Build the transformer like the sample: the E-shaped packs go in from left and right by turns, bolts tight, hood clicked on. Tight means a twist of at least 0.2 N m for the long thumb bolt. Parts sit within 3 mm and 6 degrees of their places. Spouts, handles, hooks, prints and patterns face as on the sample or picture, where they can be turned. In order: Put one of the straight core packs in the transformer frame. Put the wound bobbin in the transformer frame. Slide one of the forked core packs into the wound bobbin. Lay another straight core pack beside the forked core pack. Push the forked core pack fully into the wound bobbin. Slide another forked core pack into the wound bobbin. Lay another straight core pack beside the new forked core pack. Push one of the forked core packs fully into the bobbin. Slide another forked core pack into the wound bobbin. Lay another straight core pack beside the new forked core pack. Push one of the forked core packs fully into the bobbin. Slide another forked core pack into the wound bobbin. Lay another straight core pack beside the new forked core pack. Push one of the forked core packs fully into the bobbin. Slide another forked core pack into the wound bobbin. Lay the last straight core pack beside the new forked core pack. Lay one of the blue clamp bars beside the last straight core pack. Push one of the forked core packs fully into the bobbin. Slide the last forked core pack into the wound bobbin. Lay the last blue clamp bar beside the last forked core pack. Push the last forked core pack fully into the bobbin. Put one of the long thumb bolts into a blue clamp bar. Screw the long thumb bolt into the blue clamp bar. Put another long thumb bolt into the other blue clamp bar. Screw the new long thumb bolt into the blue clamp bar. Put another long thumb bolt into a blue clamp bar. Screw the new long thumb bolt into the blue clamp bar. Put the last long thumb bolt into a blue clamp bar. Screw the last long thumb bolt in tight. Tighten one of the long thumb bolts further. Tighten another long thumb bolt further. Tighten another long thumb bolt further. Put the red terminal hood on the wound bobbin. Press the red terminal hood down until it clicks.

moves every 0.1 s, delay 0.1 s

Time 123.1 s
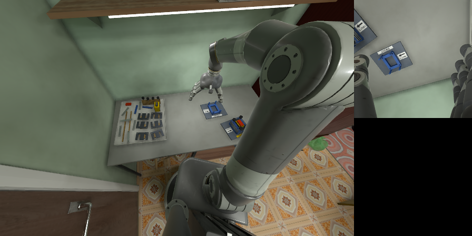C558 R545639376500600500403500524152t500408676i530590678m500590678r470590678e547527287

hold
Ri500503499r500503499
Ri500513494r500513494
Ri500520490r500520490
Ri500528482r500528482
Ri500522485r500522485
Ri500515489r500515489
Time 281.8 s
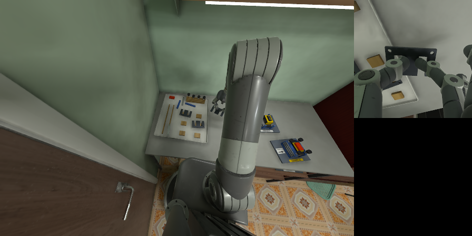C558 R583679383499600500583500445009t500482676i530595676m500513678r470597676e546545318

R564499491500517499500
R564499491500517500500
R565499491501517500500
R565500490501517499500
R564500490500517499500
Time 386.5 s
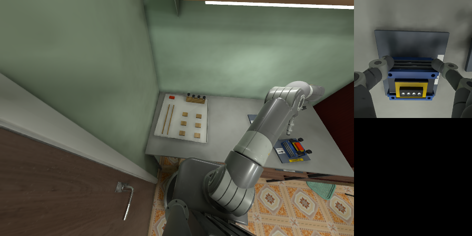C558 R687691368500600498495498400064t500455676i530624657m500542678r470619662e603590327

R499464500500498500500m500494500
R492467502500493500500t500514497i500498501m500479494r500502498
R485477504499487500500t500503500i500500499m500497500r500503497
R474489508499477500500t500507499i500500499m500491498
R463496510500468500500t500518495i500500499m500478492r500500499
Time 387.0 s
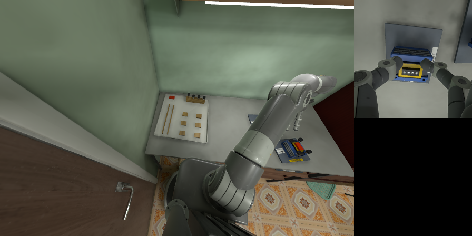C558 R684676369501600498506498400028t500471675i530621661m500522675r470620661e600581325

R456499512499463500500t500503499i500505496m500495499r500504496
R453499513499459500500t500496501m500509503r500503497
R452500513499458500500t500491503i500507494r500503497
R451499513499458501500i500505496
R452499513500458501500
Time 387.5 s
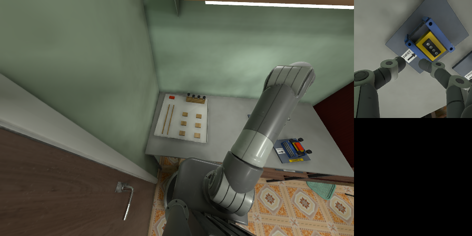C558 R660675375502600499571497430027t500473675i530622659m500523677r470618663e585565325

R452500513500457500500r500505496
R452500513499458500500
R451500514499458501500
R452500514500458501500r500505496
R453500515500458500500r500505496
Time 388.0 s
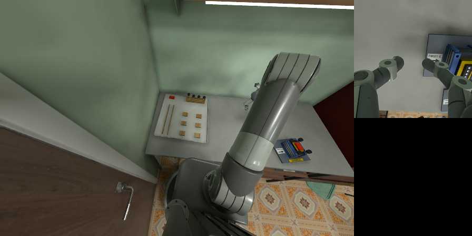C558 R633675383503600500600497506032t500471676i530625657m500527678r470620661e576554320

R453499515500458500500
R452500517500458501500e495493495
R453500517500458501500r500502498e496495497
R453500518500458500500e495497500
R452500519500458500500e495500502
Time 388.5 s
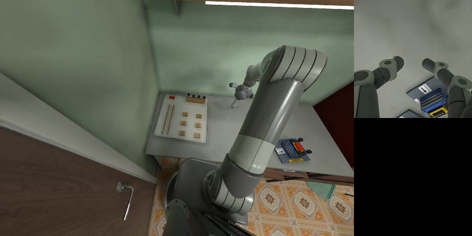C558 R607675392502600503563497578032t500471676i530625657m500527678r470623659e570549318

R453500520500458500500
R453500521500458501500
R453500521500458501500
R454500522500458500500
R454500523500458500500
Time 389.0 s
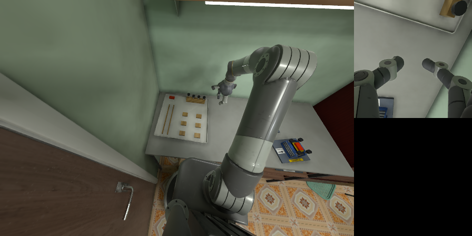C558 R580675404500600503485497599032t500471676i530625657m500527678r470623659e567551320

R454500524500458501500
R453500524501458501500
R454500523501458501500
R453500523500458500500
R453500524500458500500
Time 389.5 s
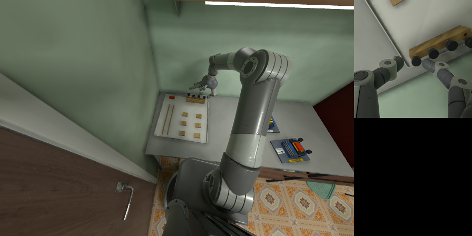C558 R554675417497600502417496556032t500471676i530625657m500527678r470623659e564559329

R454500524501459501500
R459500521501462501500
R465500517500468500500
R474500513500477500500
R484500508501486500500
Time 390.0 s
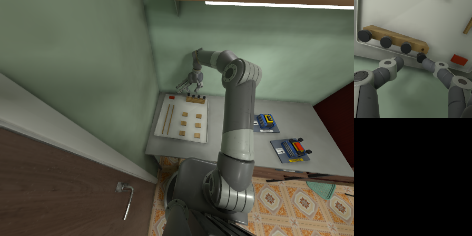C558 R530675429496600499401496485032t500471676i530625657m500527678r470623659e555572339

R494500503501494500500
hold
hold
R500503500500495501500
R500506500500487501500
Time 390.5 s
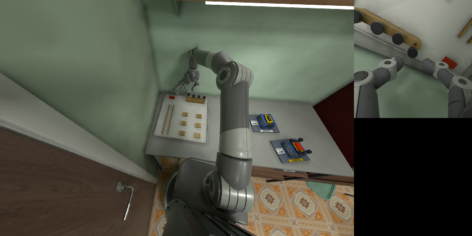C558 R526675431497600499404496472032t500471676i530625657m500527678r470623659e553575341

R500512500500476500500
R500516500500467500500
R500517500500469500500
R500517500500476500500
R500515500500486500500
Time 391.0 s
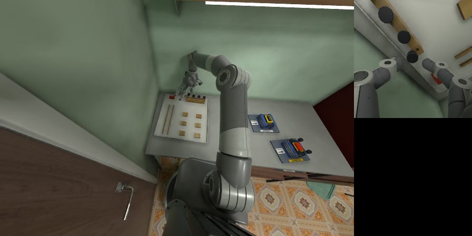C558 R526682431497600497427496432032t500471676i530625657m500527678r470623659e554580343

R500513500500495500500
R500507500501499500500
hold
hold
Rt500504500m500497500r500502498
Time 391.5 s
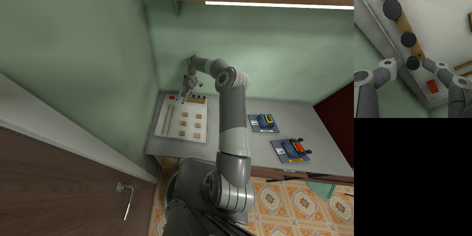C558 R526688431497600497437496423032t500471676i530625657m500527678r470623659e554583345

Rm500496500
Rt500505500m500496500
Rt500505500m500496500
Rt500504500m500496500
Rt500504500m500496500
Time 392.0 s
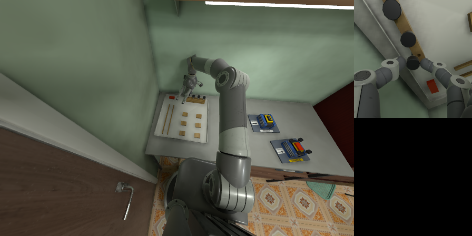C558 R526688431497600497436496423024t500476676i530625657m500523678r470622659e554583345

Rt500503499i500499501m500494498r500502498
Rt500512495i500495504m500481492r500499501
Rt500520491i500493506m500469485r500496504
Rt500522490i500493506m500467484r500492506
Rt500522490i500492506m500467484r500491507
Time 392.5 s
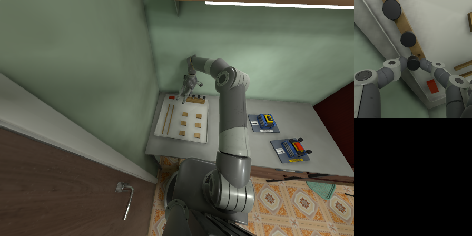C558 R526688431497600497436496423018t500479675i530620661m500520677r470619662e554583344

Ri500492506r500492506
Rt500521491i500492506r500492505
Ri500492505
Ri500492505r500495503
Ri500493504r500493504
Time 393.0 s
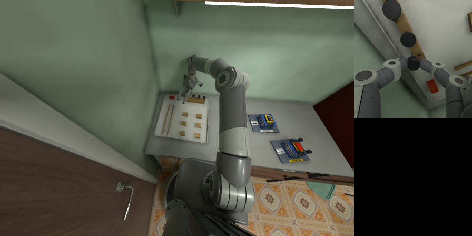C558 R526688431497600497436496423018t500479675i530608670m500520677r470607671e554583344

Ri500492504r500493504
hold
Ri500494503r500497502
Ri500494503r500497501
R500498500
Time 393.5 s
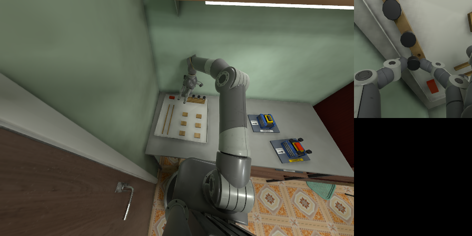C558 R526688431497600497436496423018t500479675i530598675m500520677r470600675e554583344

R500491500
R500481500r500498501
R500465500
R501453500
R503457499
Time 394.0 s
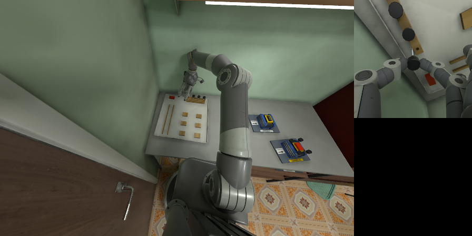C558 R526676431497600497436496423018t500479675i530595676m500520677r470596676e554579343

R507469497499501500500
R519485493499503500500
R533495487500505500500
R547499480500508500500
R556499477500510500500
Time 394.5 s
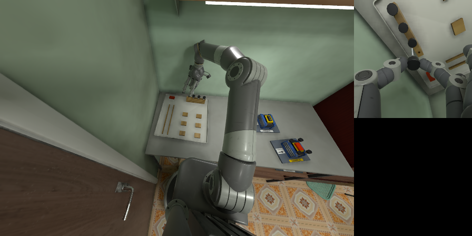C558 R537665426497600497432496427018t500479675i530595676m500520677r470596676e559569337

R560500476499510500500e535483478
R560500475499510500500
R561500475500510500500
R560499475500510500500
R560499476499510500500
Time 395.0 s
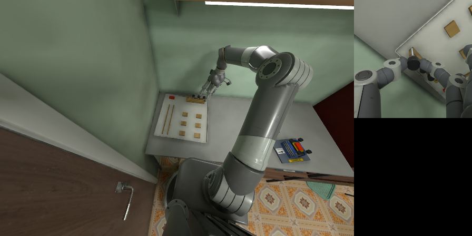C558 R570665413497600498419496442018t500479675i530595676m500520677r470596676e576558324

R561500476499510500500
R560500476500510500500
R559500475500510500500
R560500475499510500500
R560500476499510500500
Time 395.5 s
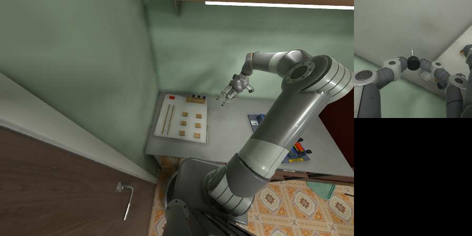C558 R604665399496600499409496459018t500479675i530595676m500520677r470596676e589554313

R560500476499510500500
R560500476500510499500
R559500476500510499500
R560500475500510500500
R560500475500510500500
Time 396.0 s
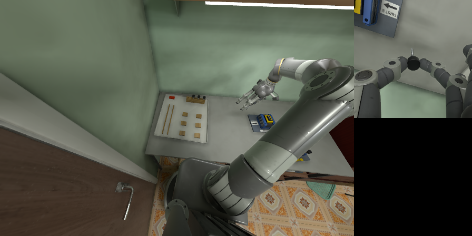C558 R637665385496600499403496477018t500479675i530595676m500520677r470596676e600556305

R558500476500509499500
R548501481500508499500
R537503486500506499500
R522508491500504500500
R509511496
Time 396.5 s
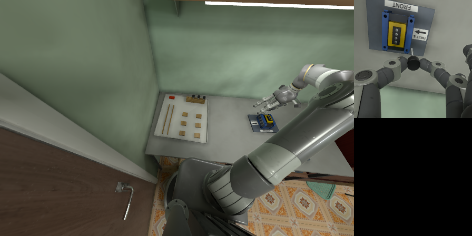C558 R664666374496600500400496492018t500479675i530595677m500520677r470596676e610563301

R502507499
R500502500500500499500
hold
hold
R501501508
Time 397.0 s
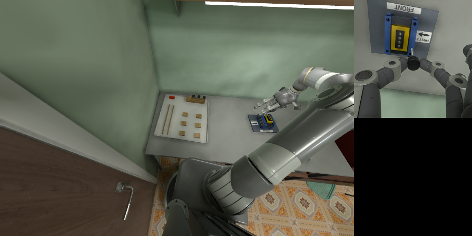C558 R665669374496600500400496493018t500479675i530595677m500520677r470596676e611565301

R501503515
R501506513
R500506507
R500503502
hold
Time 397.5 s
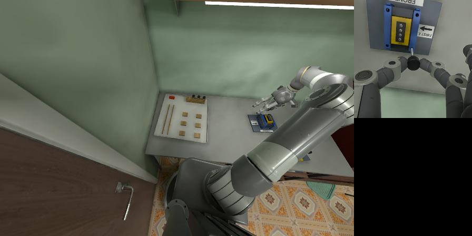C558 R666671379496600499400496493018t500479675i530595677m500520677r470596676e612569305

hold
R500501500
R500503501
R500505501
R499505500
R499503499
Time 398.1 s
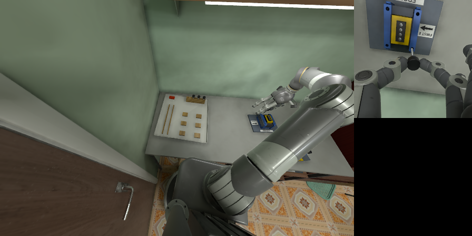C558 R666672379496600500400496493018t500479675i530595677m500520677r470596676e612570305

hold
hold
R500503500
R500507500
R500508500
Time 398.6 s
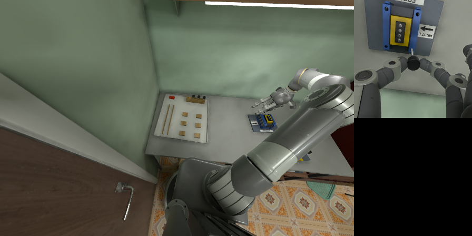C558 R666674379496600500400496493018t500479675i530595677m500520677r470596676e612571305

R500507500
hold
hold
hold
hold
R500504500500496500500
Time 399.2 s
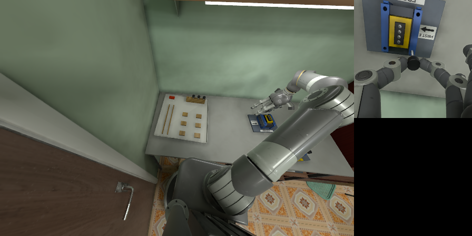C558 R666676379496600500400496493018t500479675i530595677m500520677r470596676e613572305

R500508500500492500500
R500512500500490500500
R500513500500489500500
R500511500500493500500
R500507500501497500500
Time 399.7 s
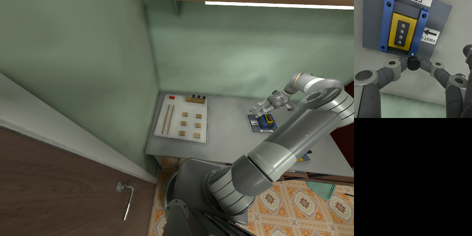C558 R665681379496600499402496478018t500479675i530595677m500520677r470596676e614575306

R500504499
R500501499
hold
hold
R500500500500521500500t500530485i500500499m500455474
R500500499500542500500t500533483m500452470
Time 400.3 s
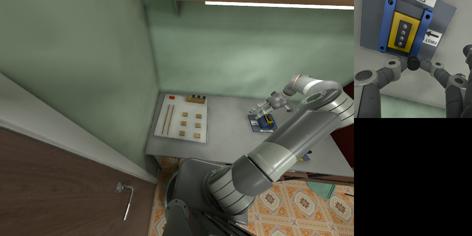C558 R666683379496600500403496476018t500479675i530595677m500520677r470596676e615575306

R499500499499548500500r500499500
R499500500499549500500i500501500m500451470
R499499500500549499500
R499499500500550499500
R499499499500550500500
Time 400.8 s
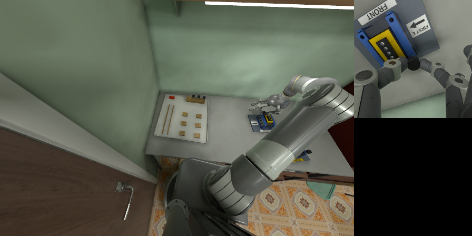C558 R665683379497600502420496560017t500480675i530595676m500520677r470594676e611572308

R499499500499550500500
R500499500499551500500e490497508
R500499500499551500500
R500499500500550500500
R500499500499551499500
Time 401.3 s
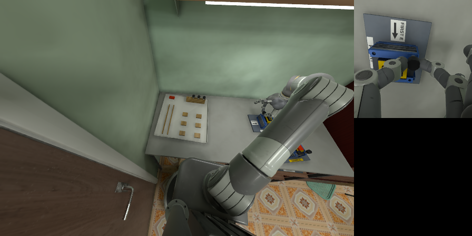C558 R665683379500600503506497600017t500480675i530595676m500520677r470594676e605569313

R500499500499553500500
R501499500500553500500
R501499499500553500500
R501499499499553500500
R501499499499553501500
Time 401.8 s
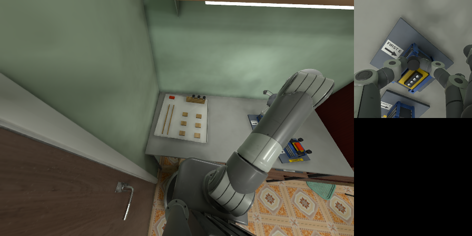C558 R665683379502600502588497547017t500480675i530595676m500520677r470594676e598569319

R501499499500554501500
R501499499500555500500
R501499498500555500500
R501499498500556500500
R500499498500556501500
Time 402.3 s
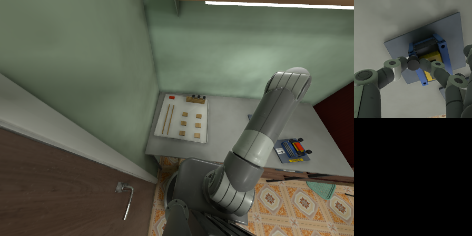C558 R665683379502600499584498447017t500479675i530595676m500519677r470594676e591573326

R500499498500556501500
R500499498500556500500
R500499498500556500500
R500498498501556500500
R500497498501556500500
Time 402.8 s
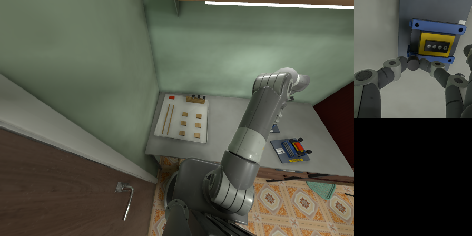C558 R665683379500600499492499400017t500479675i530595676m500519677r470594676e586579333

R500496498500555500500
R500495498500554499500
R500495499500543499500
R500495499501521500500
R500495499501505500500
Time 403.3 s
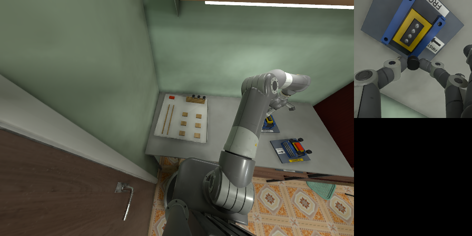C558 R665683379500600499412499453017t500479675i530595676m500519677r470594676e580585338

hold
hold
Rt500493499i500514492m500495496r500514493
Rt500481499i500520488m500509498r500520488
Rt500481499i500520488r500520488
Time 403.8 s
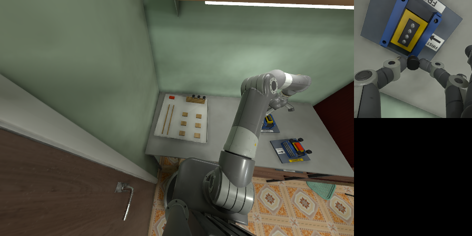C558 R665683379499600500410499457020t500477675i530601673m500520677r470601673e580585338

Rt500483499i500517488m500510498r500519486
R499502500t500499501i500513490m500508501r500514489
Rt500506501i500510492m500503502r500510492
Rt500508501m500499503
Rt500506501i500502498
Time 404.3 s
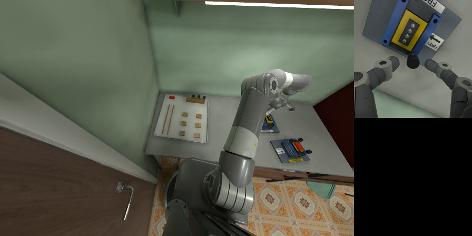C558 R665682379500600500410500457043t500465675i530626656m500531676r470626656e580584338

hold
Rm500499501
hold
hold
R500499500500477500500
R500499499500454500500
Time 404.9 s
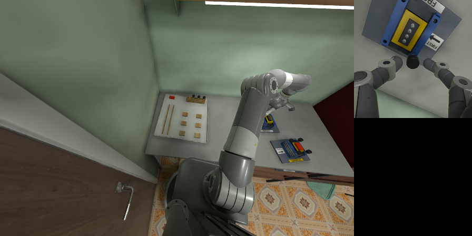C558 R665682379500600500412500453037t500469676i530626655m500529678r470627655e580584338

R500499499500446500500
R500500500500446500500
R500500501500446500500
R500501500500447500500
R500500499500447500500
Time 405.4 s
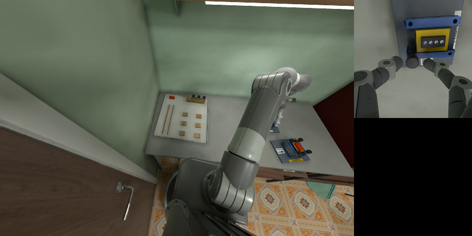C558 R665682379500600500496500400037t500469676i530626655m500529678r470627655e585578333

R500500499500447500500
R500499500501446500500
R500500500500446501500
R500500500500447500500
R499500500500447500500
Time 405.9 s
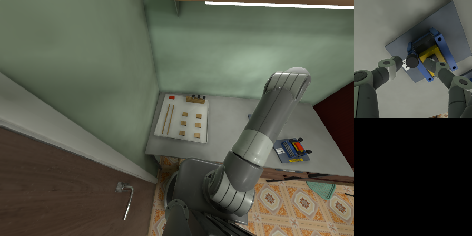C558 R665682379500600500585500447037t500469676i530626655m500529678r470627655e591573327

R499499500500447500500
R500499500500447501500
R500500500500447501500
R500500500500447500500
R500500499500447500500
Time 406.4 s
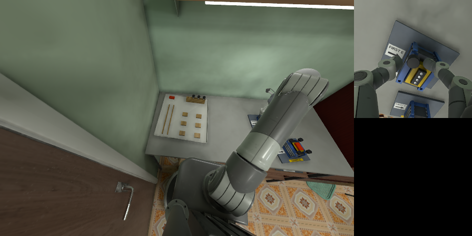C558 R665682379500600500589500546037t500469676i530626655m500529678r470627655e597571320

R500500499500447500500
R501500500500446500500
R500500500500446501500
R500500500500447501500
R500500500500448500500
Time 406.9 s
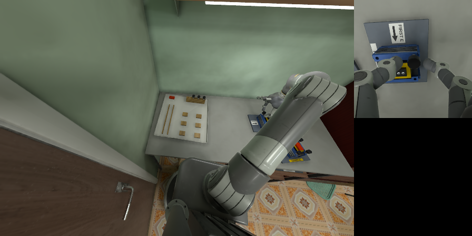C558 R665682378500600500504500600037t500469676i530626655m500529678r470627655e604570315

R500500500500449500500
R500499500500449500500
R500500500500450500500
R500500500500449500500
R500500500500449501500
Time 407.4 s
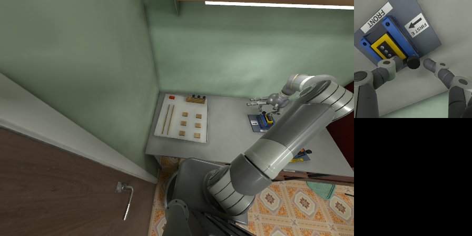C558 R665682379500600500418500557037t500469676i530626655m500529678r470627655e609571309

R500501500500449501500
R500502500500450500500
R499502500500456500500
R500501500500475500500
R500500500
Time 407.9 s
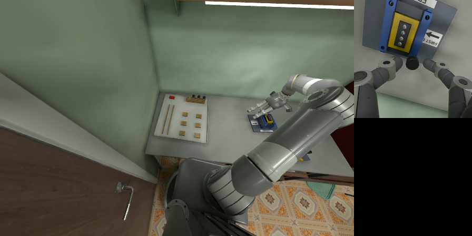C558 R665683379500600500404500471037t500469676i530626655m500529678r470627655e614573305

hold
hold
Rt500510500m500489501
Rm500480493
Rm500480493
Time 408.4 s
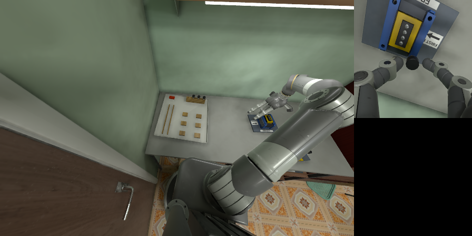C558 R665683379500600500405500470028t500473676i530626655m500524679r470627655e614573305

Rt500505500m500480492
Rt500508499m500481492
Rt500512498
Rt500515497
Rt500518495
Rt500520493
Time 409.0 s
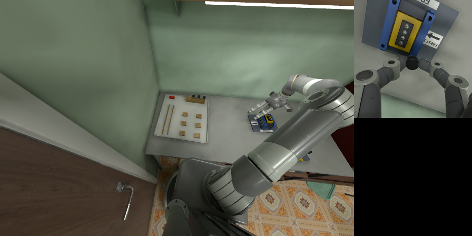C558 R665683379500600500405500470019t500477677i530626655m500519677r470627655e614573305

Rt500521491m500480491
hold
hold
R499500500500522500500
R498500500500544500500
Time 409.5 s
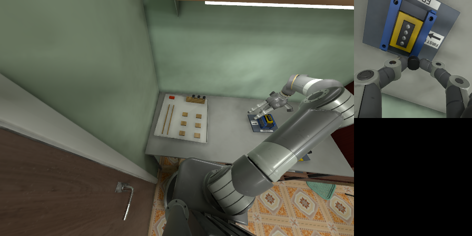C558 R665683379500600500403500474018t500479677i530626655m500521677r470627655e614573305

R498499500500551500500
R499499500500552500500
R499499500500552500500
R499499501500551500500
R499499501500551500500
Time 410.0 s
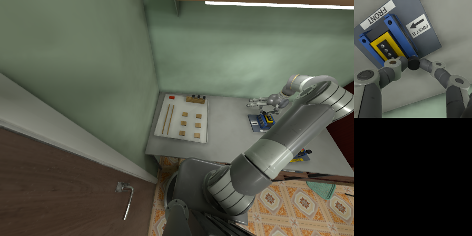C558 R665683378500600500426500567018t500480676i530626655m500521677r470627655e609571309

R500499501500551500500
R500499501500551499500
R500499501500552499500
R501499501500553500500
R501499500500554500500
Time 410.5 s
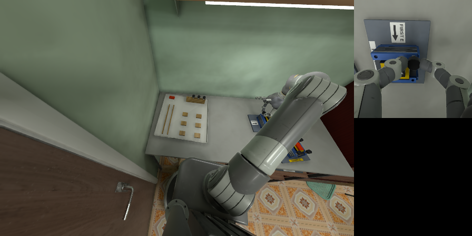C558 R665683379500600500517500599018t500480676i530626655m500521677r470627655e604570315

R501499500500553500500
R501499500499553500500
R501499500499554500500
R501499499500554499500
R501499499500553499500
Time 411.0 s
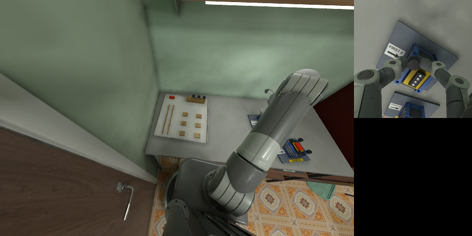C558 R665683379500600500594500535018t500480676i530626655m500521677r470626655e598571320

R501499498500553500500
R501499498500553500500e492503508
R501499498499554500500
R501499498499554500500
R500499497500554500500
